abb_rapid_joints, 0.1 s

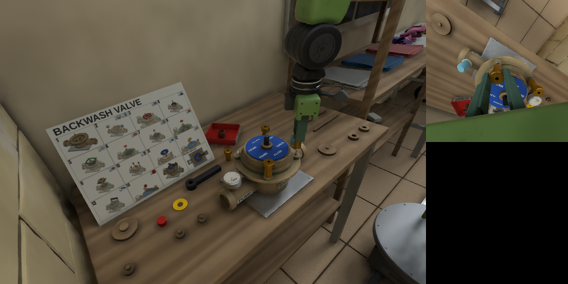R joints -5 49 123 -2 8 -166, 720 58 163, -1 0 -100, 13 99 -1, 26. Torso joints 861. Base. Camera 911 567 529, 7 -82 -57, -99 -1 -11
MoveAbsJ [-5.1,49.4,122.6,-1.7,8.3,-166.0], vmax, fine, tool0;
g_MoveTo 25.8;
Set_torso [860.8];
Set_base [0.0,0.0,0.0];

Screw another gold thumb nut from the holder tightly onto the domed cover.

MoveAbsJ [-5.1,50.0,122.6,-1.9,7.6,-166.5], vmax, fine, tool0;
g_MoveTo 18.1;
Set_base [0.1,0.0,0.0];
